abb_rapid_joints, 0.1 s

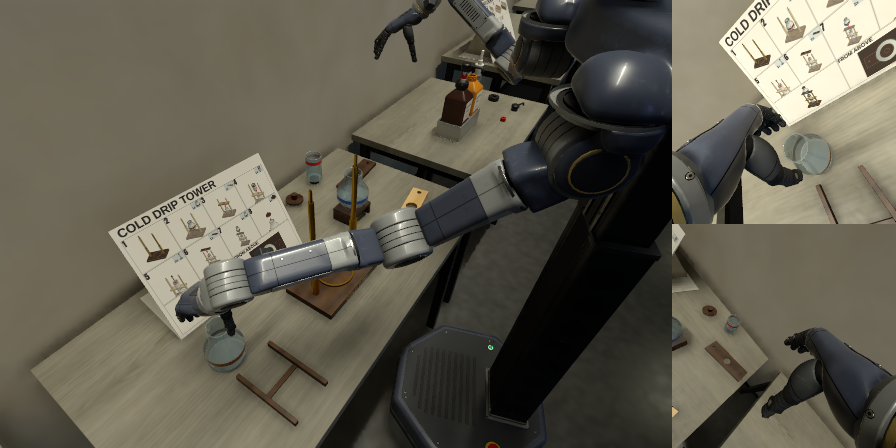R joints 86 70 -50 85 72 -90 -15, 434 -531 395, 0 0 -100, 100 0 0, 96, tips 15 -12 123, 21 106 124, 4 106 125, -13 107 122, -28 104 102. L joints 5 49 42 47 2 -68 -61, 642 342 126, 0 0 -100, -94 34 0, 75, tips 15 -2 124, 21 -92 125, 4 -92 125, -12 -93 122, -27 -94 107. Torso joints 677. Base. Camera 279 718 794, 20 -72 -66, -96 -27 0
T_ROB_R: MoveAbsJ [86.1,70.1,-49.6,84.8,71.9,-89.5,-14.6], vmax, fine, tool0;
T_ROB_R: g_MoveTo 96.0;
T_ROB_R: Set_thumb [14.9,-12.0,123.1];
T_ROB_R: Set_index [21.1,105.6,124.2];
T_ROB_R: Set_middle [3.9,106.2,125.3];
T_ROB_R: Set_ring [-12.6,106.7,121.6];
T_ROB_R: Set_little [-28.2,104.4,102.2];
T_ROB_L: MoveAbsJ [5.3,48.9,42.1,47.0,1.7,-67.7,-61.3], vmax, fine, tool0;
T_ROB_L: g_MoveTo 75.4;
T_ROB_L: Set_thumb [15.1,-1.9,124.0];
T_ROB_L: Set_index [21.0,-92.2,125.2];
T_ROB_L: Set_middle [4.1,-92.5,125.3];
T_ROB_L: Set_ring [-12.4,-92.8,121.6];
T_ROB_L: Set_little [-27.4,-94.0,107.4];
Set_torso [677.1];
Set_base [0.0,0.0,0.0];

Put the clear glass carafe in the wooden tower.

T_ROB_L: MoveAbsJ [5.3,48.7,42.1,46.6,1.9,-66.8,-61.6], vmax, fine, tool0;
T_ROB_L: g_MoveTo 75.7;
T_ROB_L: Set_thumb [15.2,-1.6,124.0];
T_ROB_L: Set_index [21.0,-92.4,125.2];
T_ROB_L: Set_middle [4.1,-91.9,125.3];
T_ROB_L: Set_ring [-12.5,-92.7,121.6];
T_ROB_L: Set_little [-27.3,-94.0,107.6];
Set_base [-0.1,0.1,0.0];
